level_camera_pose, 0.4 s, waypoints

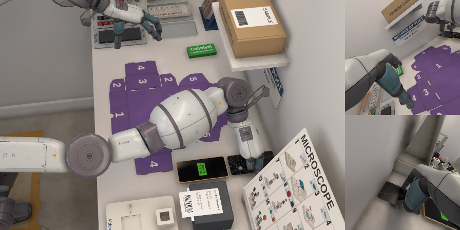R 258 1105 634, 21 98 1, 14 -2 -99, 28, tips 22 23 153, 22 89 154, 9 54 83. L -117 950 1018, 19 98 3, -97 19 -13, 119, tips 21 14 152, 30 -130 154, 6 -130 154. Base. Camera 1132, 0 81 59, 100 0 0
R564776409521598501514498401028t500500500i500500500m500500500 L471738504519598503403519487119t500500500i500500500m500500500 B500500500

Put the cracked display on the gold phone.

R563775408520598501514498401014t500508499i501491499m500502496
